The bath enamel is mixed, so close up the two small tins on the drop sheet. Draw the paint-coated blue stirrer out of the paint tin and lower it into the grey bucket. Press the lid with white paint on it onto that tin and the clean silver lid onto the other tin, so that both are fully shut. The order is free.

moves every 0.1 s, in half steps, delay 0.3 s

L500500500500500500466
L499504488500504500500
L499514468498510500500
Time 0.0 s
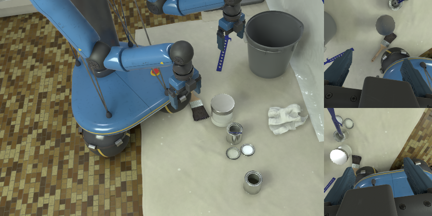C553 R493767456500600500420500440094e420728481 L541770528500600500420500440094e471736558

L500524444498516500500
L500532424496520500500
L499534413494524499500
L499536411494526499500
L500536409496526498500
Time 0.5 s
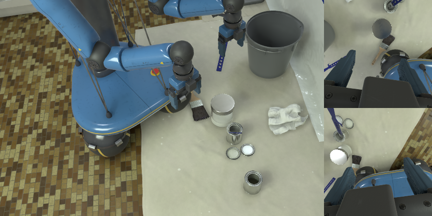C553 R493767456500600500420500440094e420728481 L541774519500600499415500447075e472736557

L500538409496526498500
L500538409494526499500
L500536409494526499500
L499536411494526499500
L499536411494526499500
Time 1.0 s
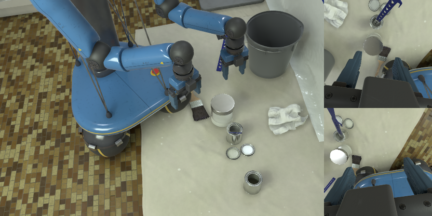C553 R493767456500600500420500440094e420728481 L541785494500600496405499469060e480735550

L502536410494526499500
L502536410496526498500
L499536411496524498500
L499536413494524499500
L500530428494520499500
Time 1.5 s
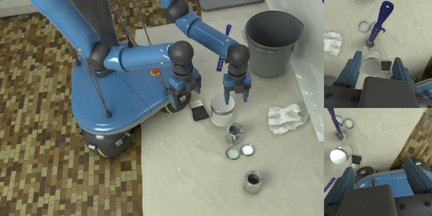C553 R493767456500600500420500440094e420728481 L541796469499600492400499494060e489731537

L500520446496514500500
L499510468498510500500
L501502488
hold
hold
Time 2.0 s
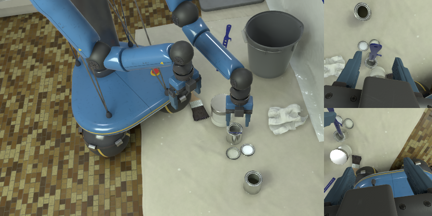C553 R493767456500600500420500440094e420728481 L540804450498599489401499512060e497723520

hold
L500502500500500500495
L502518500498500500500
L502536498496498502500
L502550496494498503500
L502554496492500503500
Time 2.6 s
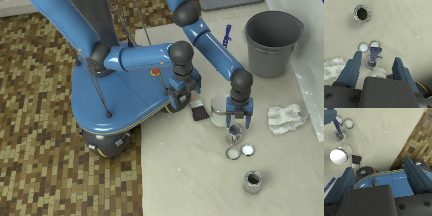C553 R493767456500600500420500440094e420728481 L540805449498599489401499513060e498722519

L504548496494500501500
L502536496496500502500
L500518498
L500506502498500500500
hold
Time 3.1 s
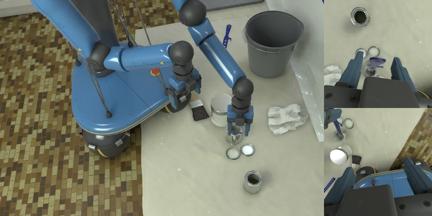C553 R493767456500600500420500440094e420728481 L541818448496598483401498512055e504716513

L500500502500500500460
L500498498500500500460
L500498500500500500460
L500498500
hold
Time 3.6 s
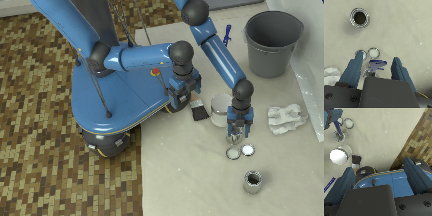C553 R493767456500600500420500440094e420728481 L541819448495598482401498513055e506713510

L500500500500500500460
L500500500500500500471
hold
hold
hold
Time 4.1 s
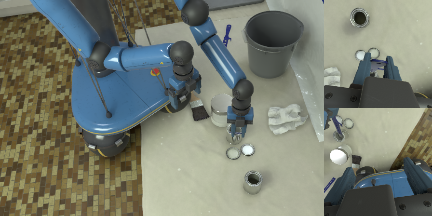C553 R493767456500600500420500440094e420728481 L541819448496598482401498513027e506713510

hold
L503478492
L506452483500498502500
L509434477500498504500
L509424473
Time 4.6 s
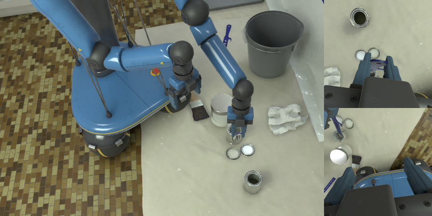C553 R493767456500600500420500440094e420728481 L541819448495598482401498513027e506713510

L511422471500498504500
L511420469
L513418473500498504500
L514422483502500502500
L524438521510502499500
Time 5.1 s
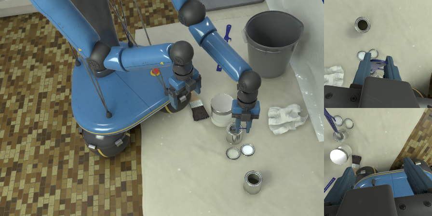C553 R493767456500600500420500440094e420728481 L544799441493598481401495511027e503717513

L532458560521506496500
L535480586527508493500
L536496600531508491500
L535504606531508491500
L535504608531510491500
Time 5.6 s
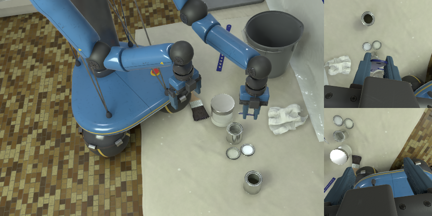C553 R493767456500600500420500440094e420728481 L550783447494599492401495512027e505716514

L535504608531510489500
L533504608531510491500
L531506606529510493500
L529508606525512493500
L525512607521514496500
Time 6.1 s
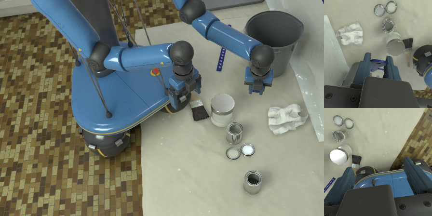C553 R493767456500600500420500440094e420728481 L560783476503598520402499520027e504721522

L521516605518514498500
L517520602512514501500
L516524598506514503500
L518530596500512504500
L522534593494508503500
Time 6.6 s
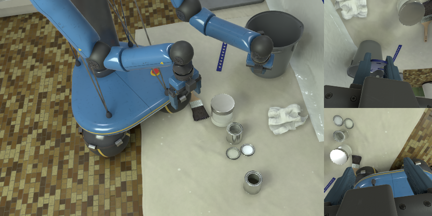C553 R493767456500600500420500440094e420728481 L567786504510592538405498531027e500727532

L525536587485504504500
L527538585481502504500
L527540583477500504500
L529540582475500505500
L531540582475500505500
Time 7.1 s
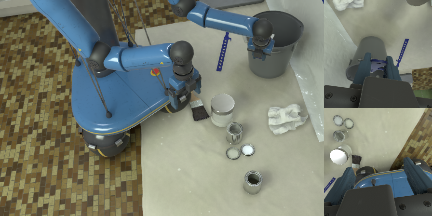C553 R493767456500600500420500440094e420728481 L573795530509595530408496539027e496731545

L529540582475500505500
L529540582475498505500
L528542577477498506500
L529542571479500504500
L523544563484500502500
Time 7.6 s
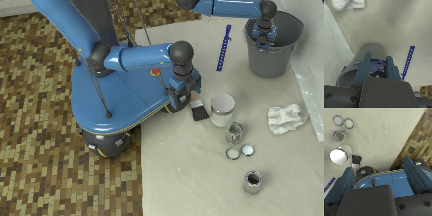C553 R493767456500600500420500440094e420728481 L581807553503600507408500540027e500731555

L517540546490498501500
L513534530494500501500
L508530519
L507526513500500500500
L501516506
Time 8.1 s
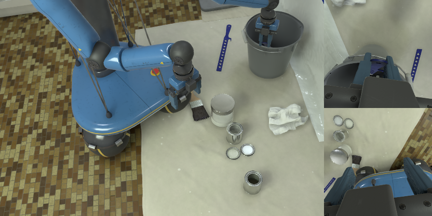C553 R493767456500600500420500440094e420728481 L587819570500600490408504539027e516723565

hold
hold
hold
L500500500500500500526
hold
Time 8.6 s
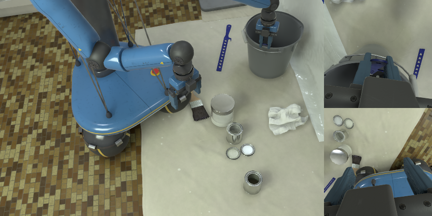C553 R493767456500600500420500440094e420728481 L588823572500599489408504539027e526716568

hold
L500498500
hold
hold
hold
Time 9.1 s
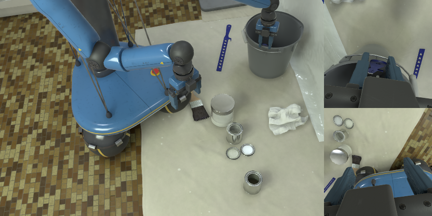C553 R493767456500600500420500440094e420728481 L589823572500599489408504539041e527716568

hold
R500500496503498494460 L500478502
R503500490507496487460 L500454504500500500527
R503500486510492481460 L496438500
R506500483513490475500 L493432491
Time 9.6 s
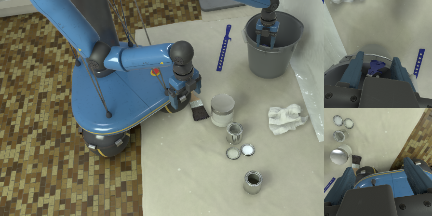C553 R493767456501600500421501439094e420728481 L589823572500599489408504539053e526716568

R506500481513490471460 L480450460502504500500
R506500481515490469460 L466476424502506500500
R508500481515490469500 L456492405502508500500
R506500481515490471500 L456496403502508500500
R506498481515490471500 L456498403502508500500
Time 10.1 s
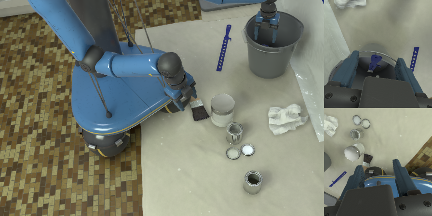C553 R494767452522597512428524435048e413730479 L585809567500600491409504540077e511726564

R506498483515490471500 L456498405502508500500
R504498482513490471500 L456498405502508500500
R504498482513488471500 L458496403502506500500
R504498482515488471500 L458496403502506500500
R506496481515490471500 L456498405502508500500
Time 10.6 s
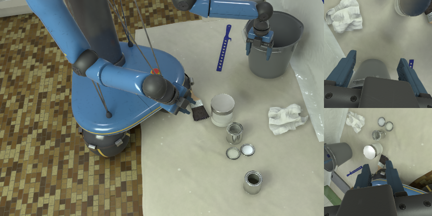C553 R496767447545584529446552434030e407731477 L573808540500600493412503547080e497732555

R504496480515490471500 L456498405502508500500
R502494480515490469500 L458498403500508500500
R502496482515490471500 L458496403500508500500
R502496482515490471500 L458496403502508500500
R502494480513490471500 L458496405502508500500
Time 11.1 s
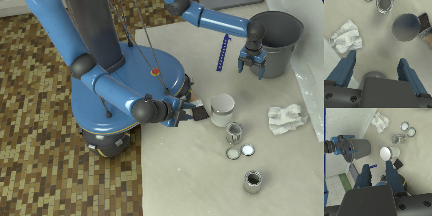C553 R497766442562564546470573438030e405731473 L561807513500600497415501553080e491733549

R502494480513490473500 L458498405502508500500
R502496484512492477500 L458496405502506500500
R499496488508494483500 L458496407502506500500
R499498492 L466496422500506500500
R500500498502500498500 L476498445500504500500
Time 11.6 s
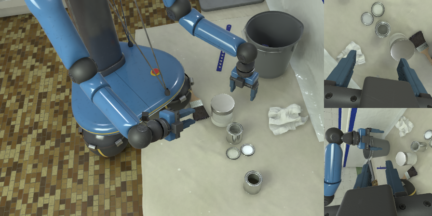C553 R498765436571538559497585448030e408728464 L549806486500600499420500560080e491731541

L487498470500502500500
R500498500500500500500 L495498489
hold
hold
R500500502
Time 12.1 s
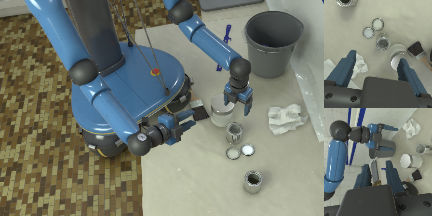C553 R498765435572532562503587451030e409726461 L542806471500600501422500562080e493728531

R500504502 L500504500
R500510500e500510500 L500510500e500510500
R500518500e500520500 L500518500e500522502
R500526500e500528500 L500526500e500530502
R500532500e500534500 L500532500e500536502
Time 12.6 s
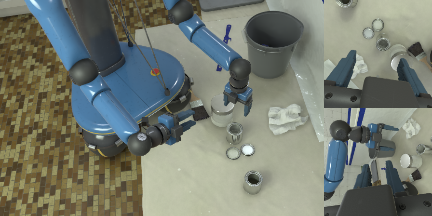C553 R498765435572532562503587451030e409726461 L542806471500600500422500562080e493728531

R500540500e500540500 L500540500e500540500
R500546500e502540498 L500546500e502540500
R500550500e502538496 L500550500e502540498
R500544500e502540498 L502544500e500540500
R500542500e500540500 L500542500e500540500
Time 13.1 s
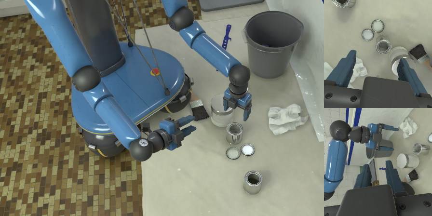C553 R498775435572532562503587451030e409734461 L542816471500600500422500562080e493737531

R500540500e500540500 L500540500e500540500
R500538500e500540500 L500536500e500540502
R500538500e500540500 L500536500e500540502
R500538500e500540500 L500538502e500540502
R500540500e500540500 L500540500e500540500
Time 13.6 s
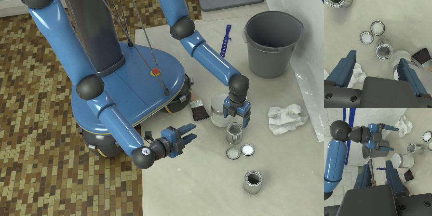C553 R498787435572532562503587451030e409745460 L542828471500600500422500562080e493748530

R500538500e500540500 L500538500e500540500
R500540500e500540500 L500540500e500540500
R500540500e500540500 L500540500e500540500
R500538500e500540500 L500538500e500540500
R500538500e500540500 L500540500e500540500
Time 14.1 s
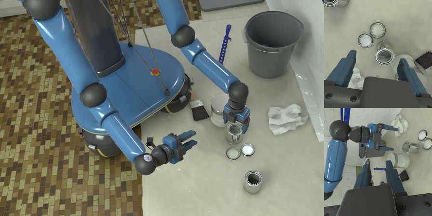C553 R498798435572532562503587450030e409756460 L542839471500600500422500562080e493759530

R500538502e500540500 L500540500e500540500
R500538500e500540500 L500536500e500540502
R500538500e500540500 L500538500e500540502
R498540500e500540500 L498542500e500540500
R500538500e500540500 L500538500e500540500
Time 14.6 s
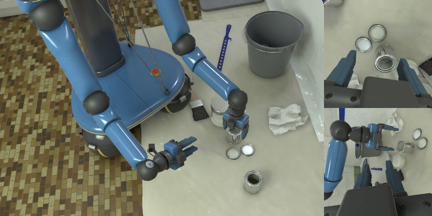C553 R498809435572532562503587451030e409768460 L542850471500600500422500562080e493770530

R500538500e500540500 L500536500e500540502
R500540500e500540500 L500540500e500540500
R500540500e500540500 L500540500e500540500
R500538500e500540500 L500538500e500540500
R500538500e500540500 L500538500e500540502
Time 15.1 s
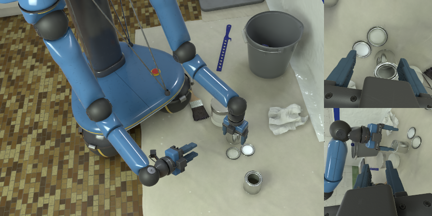C553 R498820435572532562503587450030e409779460 L542861471500600500422500562080e493781531

R500540500e500540500 L500540500e500540500
R500538500e500540500 L500538500e500540500
R500534500e500540502 L500534500e500540502
R500530500e498542502 L500530500e498542504
R500522500e498534502 L500522500e498534504
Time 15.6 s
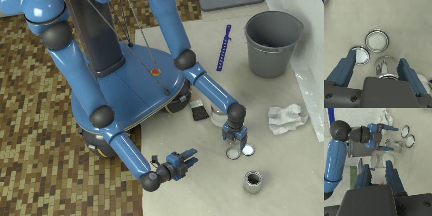C553 R498831435572532562503587451030e409790460 L542873471500600500422500562080e493792530

R500512500e500520502 L500512500e500520502
hold
R500502502 L500502500
hold
hold
